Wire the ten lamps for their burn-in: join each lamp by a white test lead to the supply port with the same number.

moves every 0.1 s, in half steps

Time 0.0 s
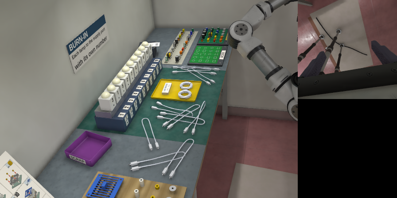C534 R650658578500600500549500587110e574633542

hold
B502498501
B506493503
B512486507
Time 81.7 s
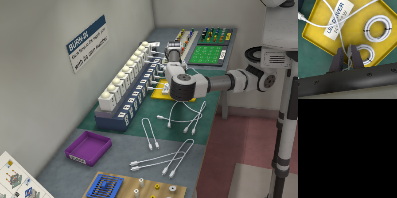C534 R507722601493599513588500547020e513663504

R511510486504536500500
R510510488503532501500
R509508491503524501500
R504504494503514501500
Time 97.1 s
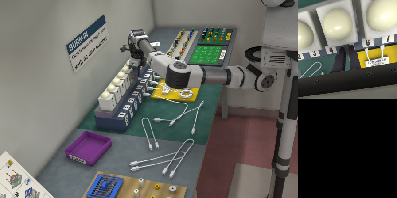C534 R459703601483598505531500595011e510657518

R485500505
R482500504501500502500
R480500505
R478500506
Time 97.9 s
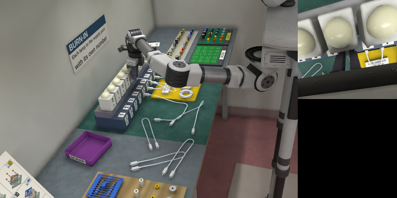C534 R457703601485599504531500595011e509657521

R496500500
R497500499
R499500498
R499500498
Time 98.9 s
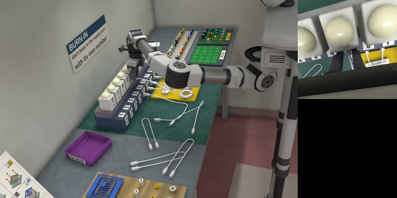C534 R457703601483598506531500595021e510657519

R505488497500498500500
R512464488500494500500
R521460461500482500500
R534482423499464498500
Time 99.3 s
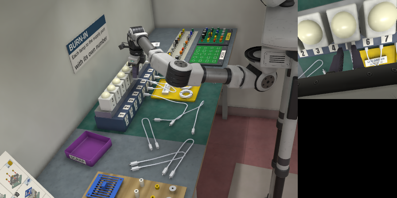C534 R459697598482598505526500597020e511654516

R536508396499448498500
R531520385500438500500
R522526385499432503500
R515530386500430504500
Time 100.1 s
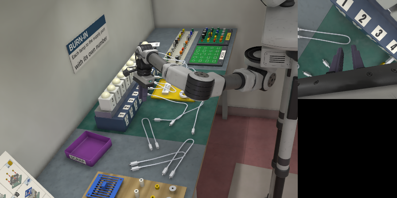C534 R467707552482597487440499580020e527651484

R513532389495432503500e538504455
R513532389495432503500e537508457
R513532389495432503500
R513530389495432503500
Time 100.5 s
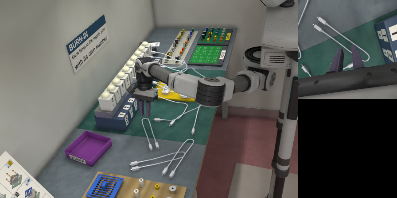C534 R470714526490596476407500536020e537652473

R513530389494432501500
R513530391494432501500
R511526403496440500500
R510522424496452500500
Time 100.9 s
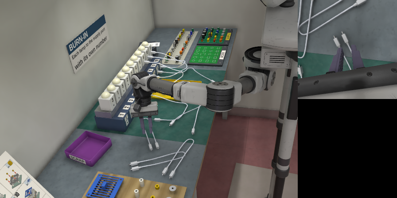C534 R472719507501596471400500496020e542653469

R505514451497470499500
R503506479
hold
R501498502500500500500
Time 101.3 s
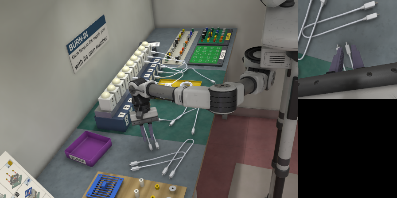C534 R473721501506595470401500483020e543654468

hold
R499510503503498501500
R499532507512496503500
R501546511518494505500
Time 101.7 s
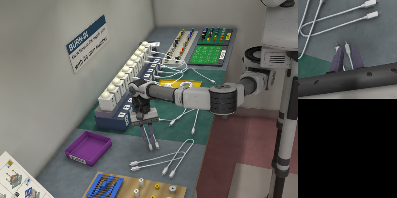C534 R472724502505596473402500481020e544656467

R501548511520494504500
R500542509514496502500
R499536503
R500524500
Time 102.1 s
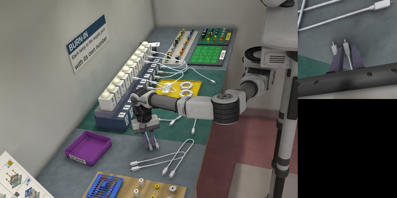C534 R473733503504599483402501478020e545663464

hold
hold
R500500500501500502480
hold
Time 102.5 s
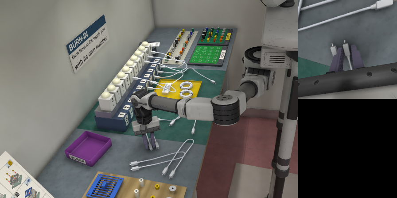C534 R473734503504599483402500478020e545663464

hold
hold
hold
hold
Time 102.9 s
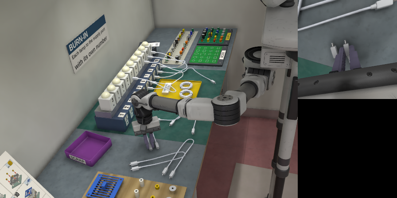C534 R473734503504599484402500478011e545663463

hold
hold
R497472504500506500500
R495442509497516499500
R491420522496530500500
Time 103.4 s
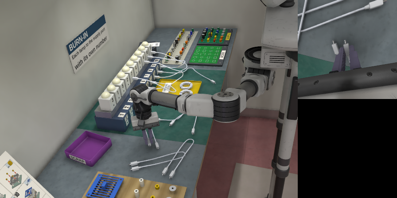C534 R472726504503598482401500486011e545660464

R487416537493542499500
R483418553488552499500
R482424562487560500500
R482436569487564502500
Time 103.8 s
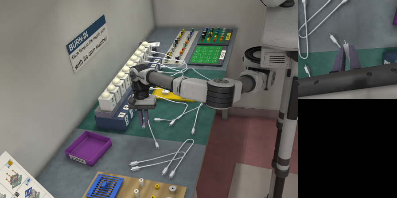C534 R469710515494597475403500524011e541651470

R485450574490566503500
R489466581493566504500
R493482586495566504500
R497496590499566503500
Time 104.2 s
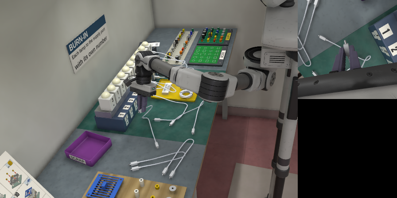C534 R467704532480595477425500566011e537647476

R499504594500566500500
R500508596500566500500
R503512597502566499500
R504518594501564497500
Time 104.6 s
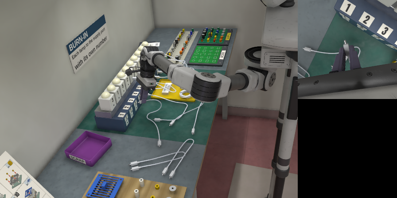C534 R467705552472595489463500593011e531650481

R505526593502564495500
R507540592503566492500
R511552590503564488500
R513562585501562484500
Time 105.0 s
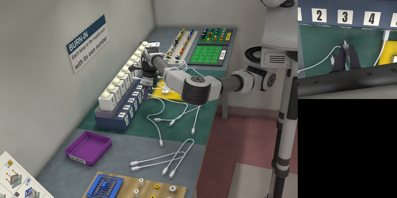C534 R469714571476597502508500600011e523656487

R511568577499556485500
R503566556499536489500
R496556533498518496500
R495534513
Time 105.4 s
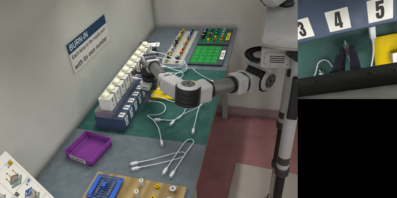C534 R470727581483598505531500595011e516665495

hold
hold
hold
hold
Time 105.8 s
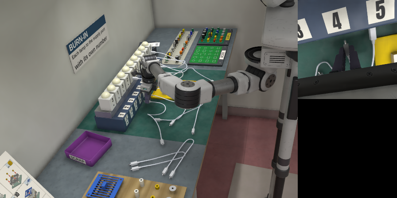C534 R470727581483598505531500595011e516665496

hold
hold
hold
R488500503
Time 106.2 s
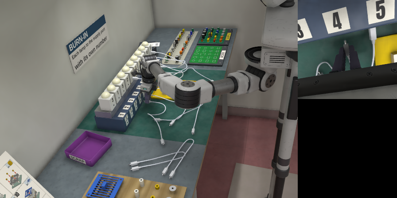C534 R470727581483598505531500595011e516665496

R480500505
R478500506
R482500504
R485500505
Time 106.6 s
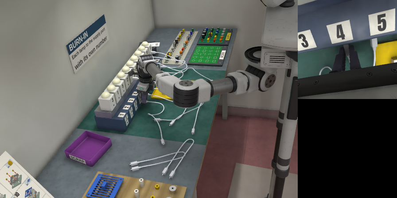C534 R466727583484599505531500595011e515666498

R485500505
R480500505
R480500505
R482500504
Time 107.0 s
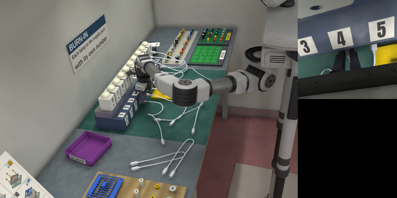C534 R464727583485599505531500595011e514666500

R482500504
hold
hold
R488500503
R494500501
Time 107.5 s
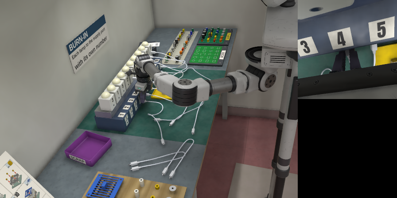C534 R464727583485599504531501595011e514666501

R496500500
R497500499
hold
hold
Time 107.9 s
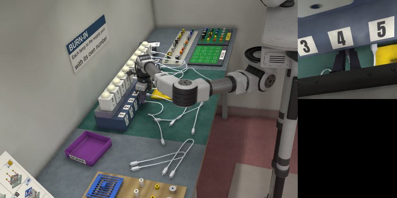C534 R464727583484599505531500595011e514666500

R497500499500500500510
R497500499500500500509
hold
hold
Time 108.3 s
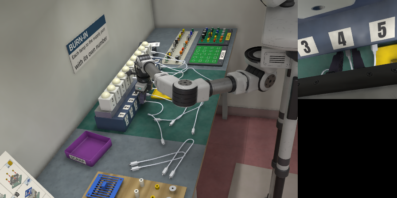C534 R464727583484599505531500595021e514666500

hold
hold
R505486497500498500500
R511464495
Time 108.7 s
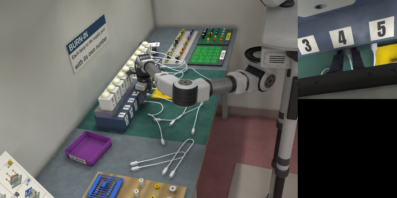C534 R464726583484599505530500595020e514666499

R514454478500486500500e513484480
R512462452500466500500e523480464
R510474430500450500500e529480455
R511482417500440500500
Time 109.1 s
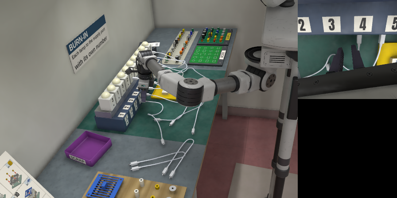C534 R467718572483598501505500600020e518661493

R513486413500436500500
R512490412500434500500
R517494412500434500500
R521500412500434500500
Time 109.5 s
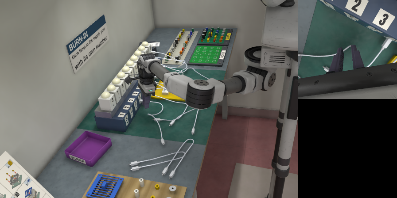C534 R470716554484598493459499591020e526658483

R526504412500434500500
R530508412499436498500
R533510413499436498500
R533512413499434498500
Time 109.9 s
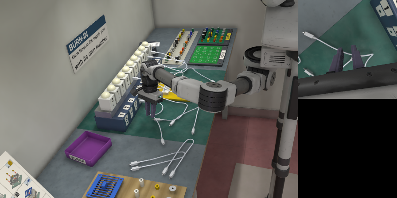C534 R476718536489599487423500563020e536655473

R533512413500434500500
R533512413500434500500
R534512414500436500500
R535512416499436498500
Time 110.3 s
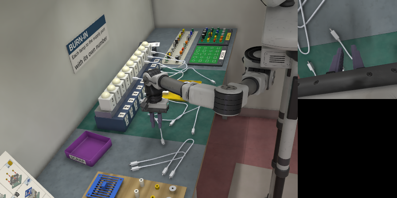C534 R482721518496599484402500522020e547654465

R530510425499442498500
R522508440500456500500
R513506463500472500500
R507502483
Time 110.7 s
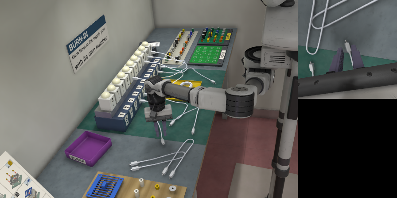C534 R486722507501599483400500493020e555654460

hold
hold
hold
R499520507500494500500
R499538512500490500500
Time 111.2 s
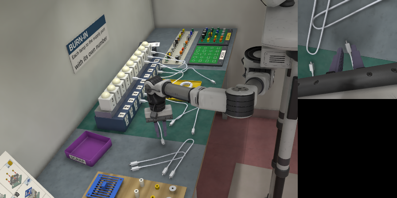C534 R486723507501599483400500492020e555654460

R499548512500490500500
R498542510500492500500
R501534506
R501526502
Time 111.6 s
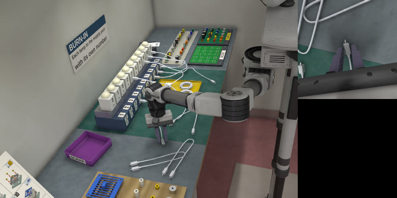C534 R486732509503599483401500486020e552658461

R500516500
hold
hold
R500500500500500500480
hold
